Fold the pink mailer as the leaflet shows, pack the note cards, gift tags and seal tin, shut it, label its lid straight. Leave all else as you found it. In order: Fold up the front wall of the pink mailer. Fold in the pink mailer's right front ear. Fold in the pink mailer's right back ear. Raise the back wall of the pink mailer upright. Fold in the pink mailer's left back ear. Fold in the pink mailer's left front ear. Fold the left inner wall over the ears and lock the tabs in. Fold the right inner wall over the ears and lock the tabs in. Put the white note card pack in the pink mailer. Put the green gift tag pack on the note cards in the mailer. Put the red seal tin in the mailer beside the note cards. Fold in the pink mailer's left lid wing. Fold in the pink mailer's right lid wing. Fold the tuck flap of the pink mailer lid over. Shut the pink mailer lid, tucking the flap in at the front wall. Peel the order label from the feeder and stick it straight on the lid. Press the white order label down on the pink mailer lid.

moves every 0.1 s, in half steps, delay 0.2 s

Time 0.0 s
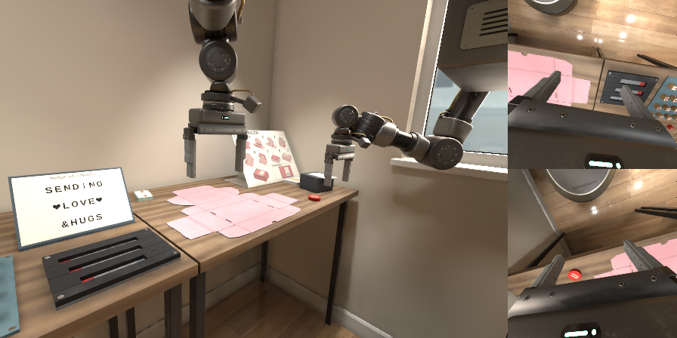C511 R574547445500600500427500432110e647515439 L484528375500600500427500432110e490434321

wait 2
Re499498518
Re499496531
Re498496535
Re497496527
hold
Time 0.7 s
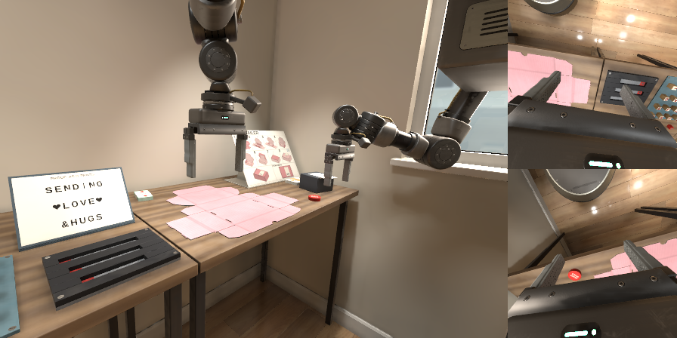C511 R574547445500600500426500432110e647515442 L484528375500600500427500432110e490434321

hold
hold
B500500501
B500500507
B500500518
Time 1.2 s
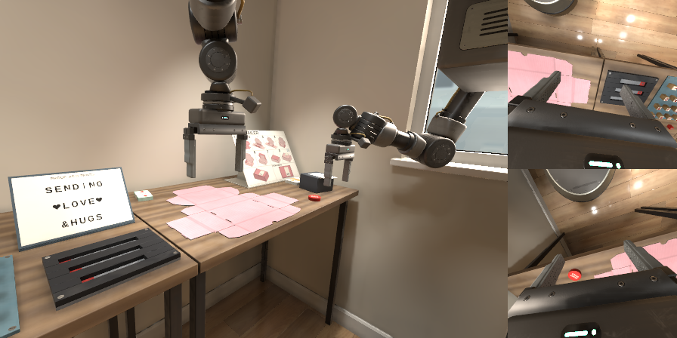C511 R574547445500600500427500432110e647515446 L484528375500600500427500432110e490434321

B500500531
L501500496 B500500543
R499498496 L501500494 B500500552
B500500561
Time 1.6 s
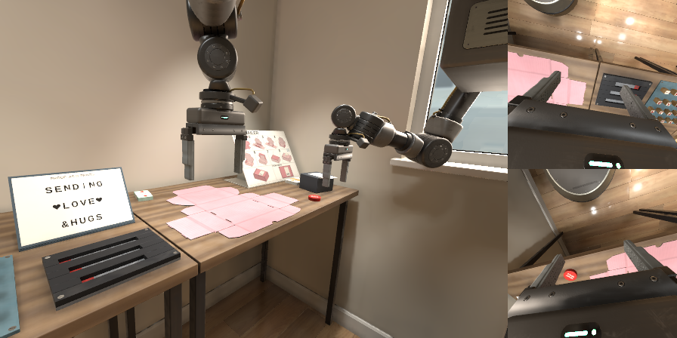C511 R571547442500600500430500429110e644515446 L484528369500600500430500429110e493434314

B500500567
R500500500 B500500574
B500500578
L502500498 B500500581
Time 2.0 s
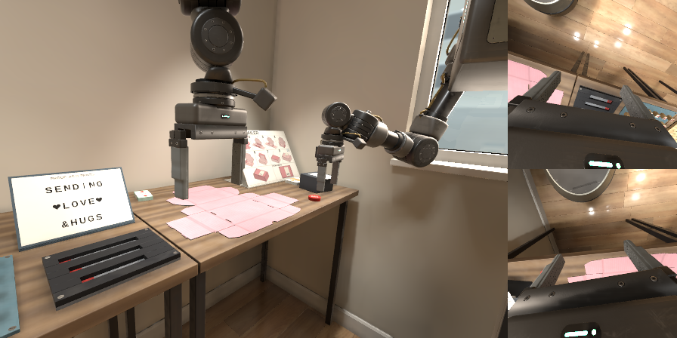C511 R560547429500600500443500418110e632515445 L488528341500600500443500418110e506434289

B500500581
B500500580
B500500577
L500498502 B500500573
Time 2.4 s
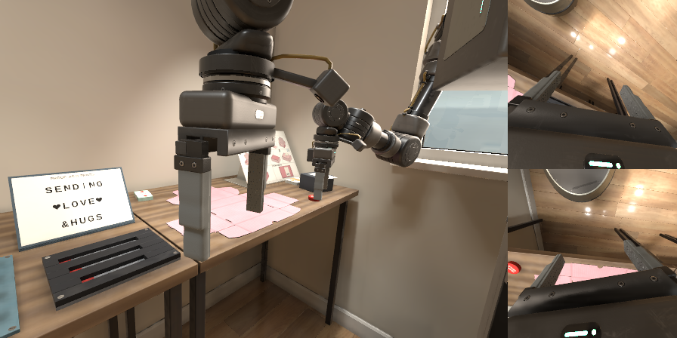C511 R550547408500600500464500407110e616515441 L500528306500600500464500407110e530434260

B500500566
B500500558
L498498502 B500500549
R500500502 B500500538
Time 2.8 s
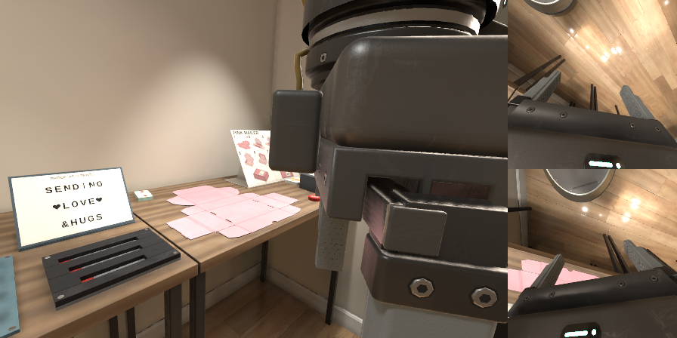C511 R545547388500600500484500401110e602515434 L518528277500600500484500401110e557434239

B500500528
L499500504 B500500517
R501500504 L497500505 B502500506
B509500500
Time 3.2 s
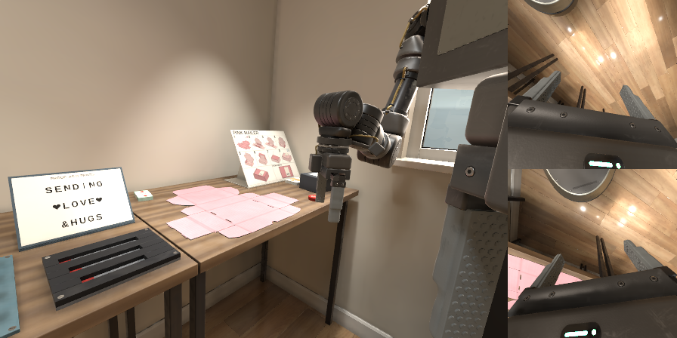C511 R544547376500600500496500400110e596515429 L531528263500600500496500400110e574434230

B520500499
R494502501 B532500499
B542500499
B552500500
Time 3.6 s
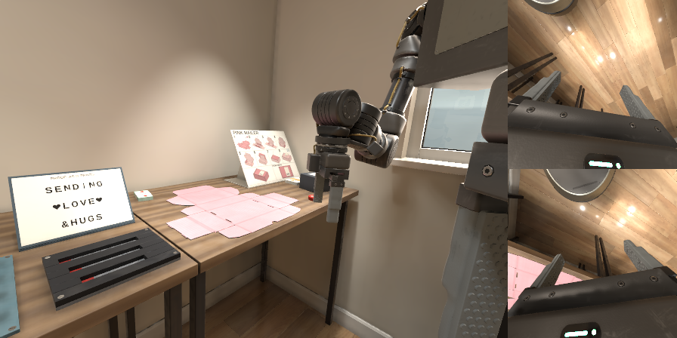C511 R542546376499600500498500400110e591515429 L529528263499600500498500400110e571434229

B560500500
B565500500
B567500500
B568500500
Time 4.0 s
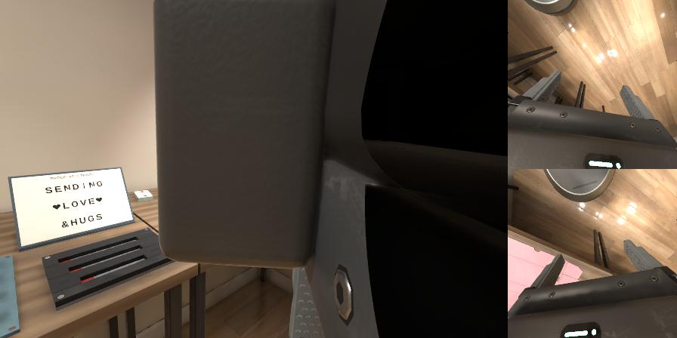C511 R520547376500600500497500400110e571515429 L508528263500600500497500400110e551434230

B567500500
B561500500
B555500500
B548500500
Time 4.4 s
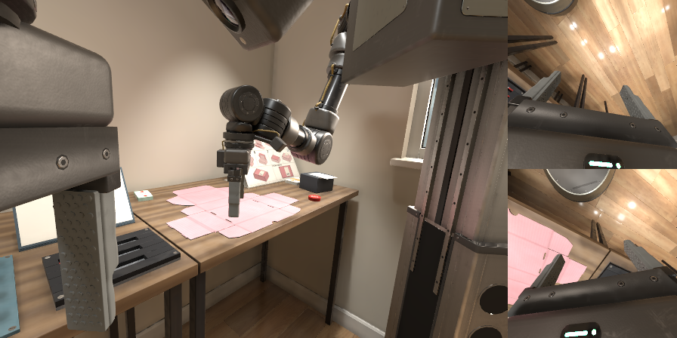C511 R491547377500600500497500400110e542515430 L478528264500600500497500400110e522434231

B538500500
B526500500
B514500500
B505500498
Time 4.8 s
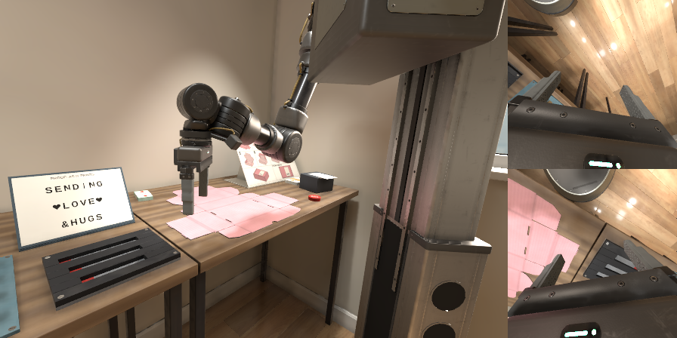C511 R470547378500600500497500400110e522515430 L458529265500600500497500400110e502434231

B500500489
B499500476
B499500463
R495502505 L493500505 B500500451
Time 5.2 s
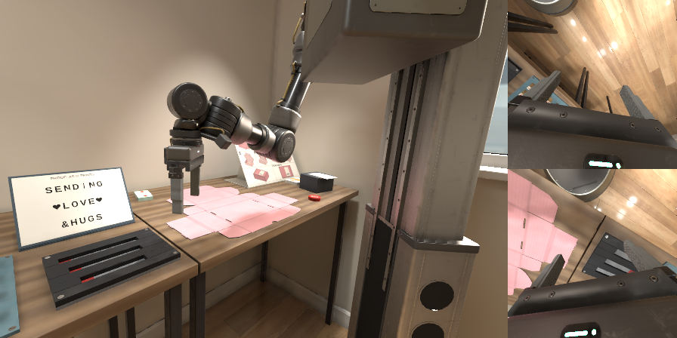C511 R467547379500600500496500400110e519515431 L454528266500600500496500400110e496434232

B500500441
R501500504 L499500504 B500500433
B500500428
L502498502 B500500423
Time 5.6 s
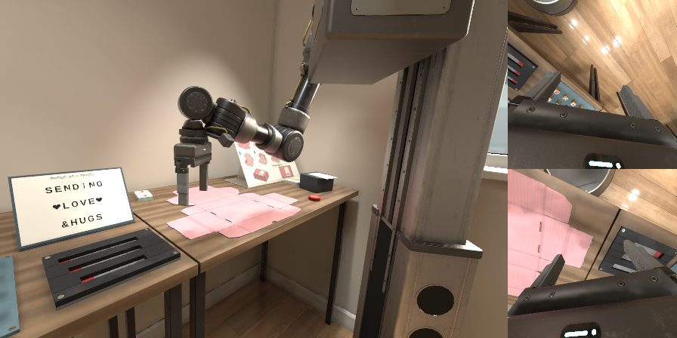C511 R468547392500600500483500401110e526515437 L439528282500600500483500401110e477434243

B500500421
B500500422
B500500424
B500500427
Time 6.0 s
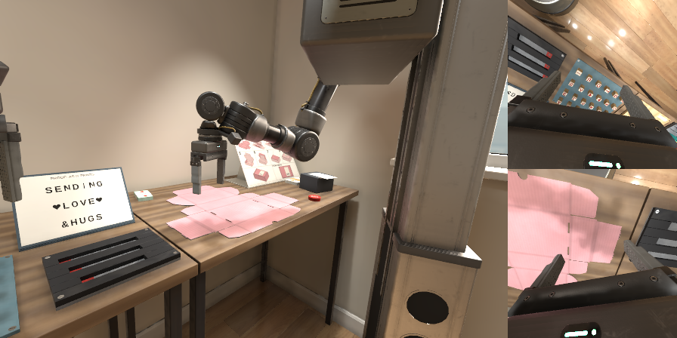C511 R474547413500600500462500408110e540515444 L421528312500600500462500408110e450434265

B500500436
B500500444
L502500498 B500500454
B500500464
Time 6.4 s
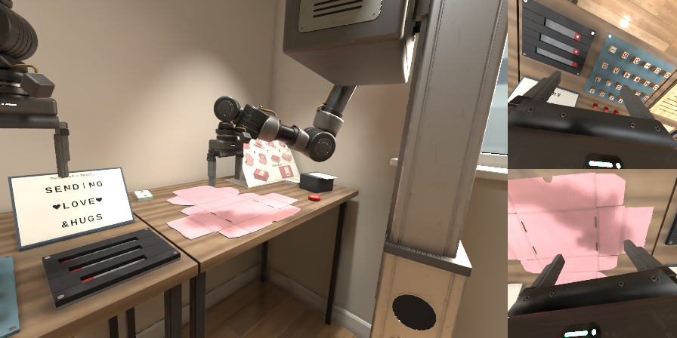C511 R483547431500600500443500418110e555515447 L410528344500600500443500418110e428434292

B500500477
R500500498 L501500496 B500500490
hold
hold
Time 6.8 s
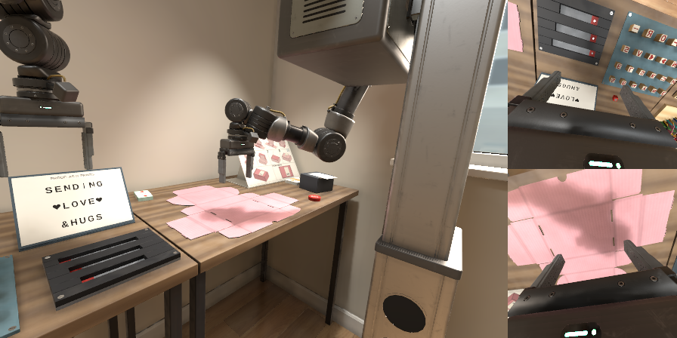C511 R490547440500600500434500425110e563515448 L408528361500600500434500425110e420434307

R498498498 L500500498
hold
hold
hold
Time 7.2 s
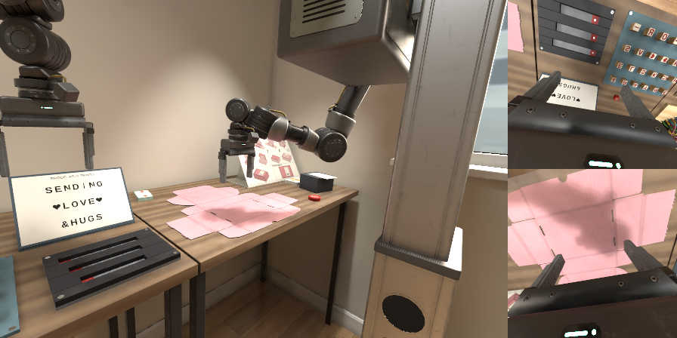C511 R490547440500600500434500425110e563515448 L408528361500600500434500425110e420434307

R502500500
hold
hold
hold
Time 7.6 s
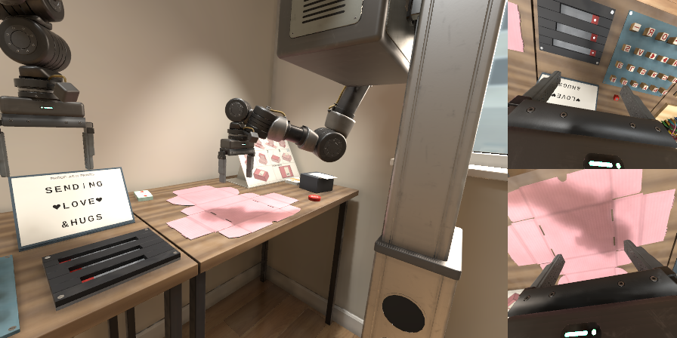C511 R490547440500600500434500425110e562515448 L408528361500600500434500425110e420434307

R498500500
R490494502505496503500
R472484505510492512500
R450472507518484521500e485492519
R429460502526476530500e478488524
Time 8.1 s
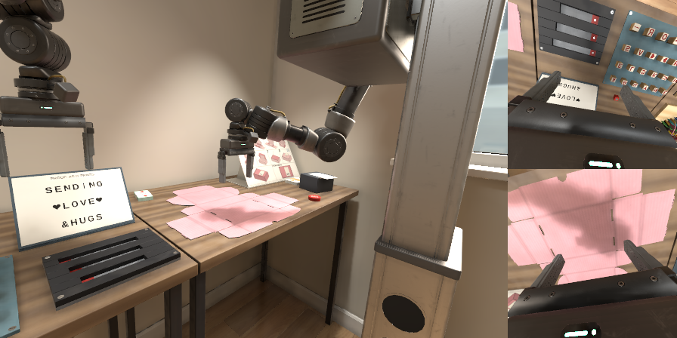C511 R489546440499600501435500424110e562514448 L408528361500600500434500425110e420434307

R412444493531468539500e469482534
R399430477533460547500e463476543
R396420453532450553500e458470548
R403416421530438556500e455464555
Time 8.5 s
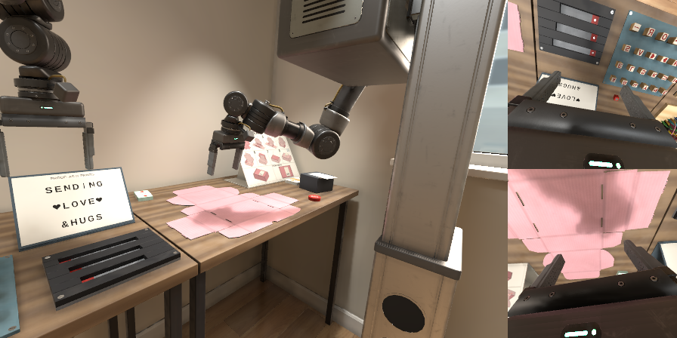C511 R476539440479597515447502415110e557512453 L408528361500600500434500425110e420434307

R425424393526428554500e453458557
R457440369520418547500e454452561
R499470354516410534500e454446561
R551510347511406514500e451440555
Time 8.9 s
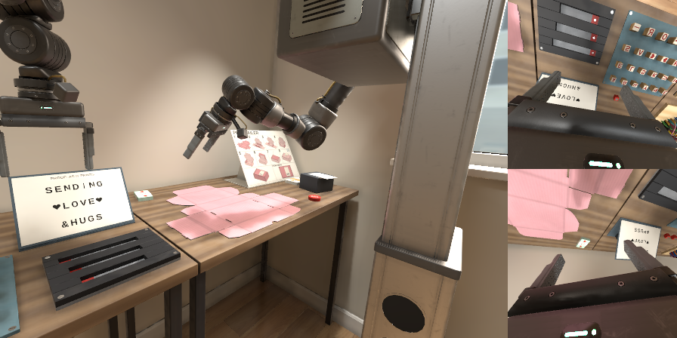C511 R458523426440578517482508402110e548505463 L408528361500600500434500425110e420434307

R603552356505410495500e449436545
R647588387504422475500e450436537
R674610439507434458500e451436531
R683618501517448448500e452434529
